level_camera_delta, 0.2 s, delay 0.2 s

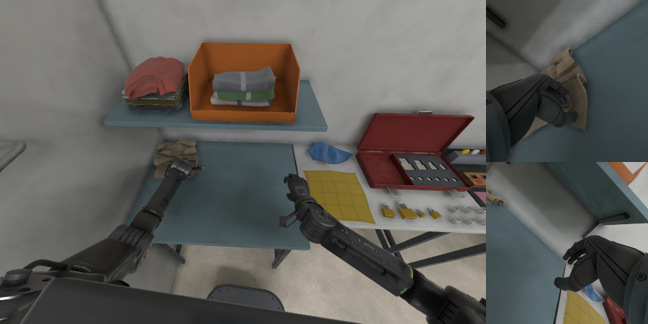R 163 558 335, -4 86 50, -8 -50 86, 36, tips 12 15 104, 18 64 105, 3 64 105, -11 64 102, -23 66 92. L -261 684 508, -4 99 10, 36 11 -92, 24, tips 13 -22 104, 18 -58 105, 3 -60 106, -11 -58 102, -23 -60 92. Base. Head 7 50. Camera 1481, 0 77 64, 100 0 0

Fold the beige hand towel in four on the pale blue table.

R500500501t500500500i500500500m500500500r500500500l500500500 L561506462498503499487t501488497i500506498m500504498r500505500l500505500 B500500500 E500500
